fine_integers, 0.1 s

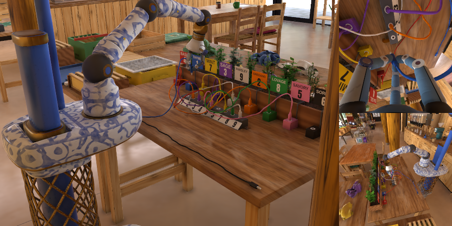R 616 166 1001, -15 21 -97, -75 62 25, 6, tips 0 -15 144, 8 4 145, -8 5 146. Base. Camera -481 -1269 1505, 52 77 -38, 82 -57 -4
61649,16586,100056,12949,-27768,-3997,636,0,-1547,14438,790,421,14541,-779,476,14575,0,0,0

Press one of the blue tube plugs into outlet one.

60993,17371,94587,12882,-27438,-4425,3866,0,1253,12631,-3200,-1487,10341,3116,-1533,10576,3,-6,0
